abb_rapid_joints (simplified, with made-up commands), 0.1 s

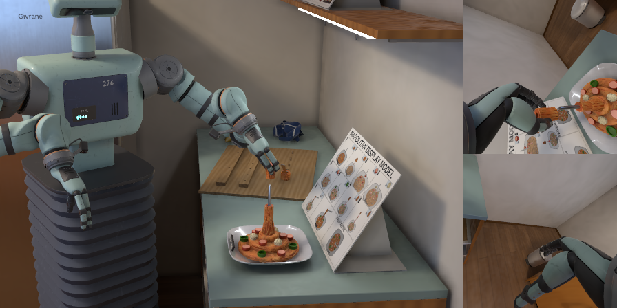R joints 49 67 -47 135 77 -104 105, 420 -204 216, 0 0 -100, 100 0 0, 81, tips 13 -10 103, 18 89 104, 3 90 105. L joints 34 43 -16 123 68 -132 60, 481 294 242, 9 47 -88, -98 21 1, 18, tips 13 -24 104, 17 -55 105, 3 -54 105. Torso joints 306. Base. Camera 1555 -619 752, -76 56 -32, 59 81 0
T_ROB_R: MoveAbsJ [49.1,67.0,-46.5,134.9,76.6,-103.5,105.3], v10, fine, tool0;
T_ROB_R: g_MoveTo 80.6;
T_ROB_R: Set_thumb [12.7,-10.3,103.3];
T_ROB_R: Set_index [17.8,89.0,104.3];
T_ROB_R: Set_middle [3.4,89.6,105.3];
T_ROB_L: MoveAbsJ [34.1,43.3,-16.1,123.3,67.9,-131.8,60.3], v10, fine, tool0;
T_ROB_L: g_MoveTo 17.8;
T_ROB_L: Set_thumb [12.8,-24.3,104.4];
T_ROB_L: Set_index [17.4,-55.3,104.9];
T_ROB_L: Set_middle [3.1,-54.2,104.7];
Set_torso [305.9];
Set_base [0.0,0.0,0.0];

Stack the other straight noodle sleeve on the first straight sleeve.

T_ROB_R: Set_thumb [12.6,-10.3,103.3];
T_ROB_L: MoveAbsJ [34.7,43.0,-16.7,122.0,66.0,-128.4,57.6], v80, fine, tool0;
T_ROB_L: g_MoveTo 3.4;
T_ROB_L: Set_thumb [13.0,-29.5,103.3];
T_ROB_L: Set_index [17.2,-51.7,104.1];
T_ROB_L: Set_middle [3.4,-53.1,104.6];
Set_base [0.2,-0.2,0.0];
